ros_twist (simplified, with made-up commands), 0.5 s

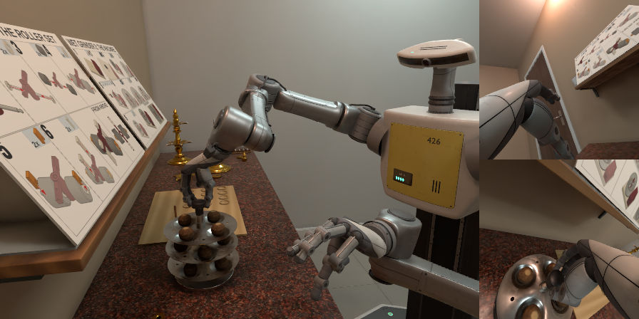R 733 -205 215, 0 1 -100, 47 -89 -1, 29, tips 15 28 134, 26 74 135, 6 73 135, -10 45 62. L 722 214 237, 89 2 -46, -44 -23 -87, 104, tips 9 10 133, 25 -111 135, 7 -113 136, -11 -44 71. Base. Camera 1027 576 558, -46 -85 -27, -87 49 -5

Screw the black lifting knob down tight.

right_twist: {linear: {x: -0.001, y: -0.001, z: 0.001}, angular: {x: 0.00, y: 0.00, z: -0.32}}
right_gripper: {position: 0.033}
right_thumb: {thumb_x: -0.001, thumb_y: -0.026, thumb_z: 0.004}
right_index: {index_x: 0.003, index_y: 0.016, index_z: 0.002}
right_middle: {middle_x: 0.000, middle_y: 0.014, middle_z: 0.003}
right_ring: {ring_x: 0.000, ring_y: -0.002, ring_z: 0.005}
left_twist: {linear: {x: 0.000, y: 0.000, z: 0.000}, angular: {x: 0.00, y: 0.00, z: 0.00}}
left_gripper: {position: 0.104}
left_thumb: {thumb_x: 0.000, thumb_y: 0.000, thumb_z: 0.000}
left_index: {index_x: 0.000, index_y: 0.000, index_z: 0.000}
left_middle: {middle_x: 0.000, middle_y: 0.000, middle_z: 0.000}
left_ring: {ring_x: 0.000, ring_y: 0.000, ring_z: 0.000}
cmd_vel: {linear: {x: 0.000, y: 0.000}, angular: {z: 0.000}}
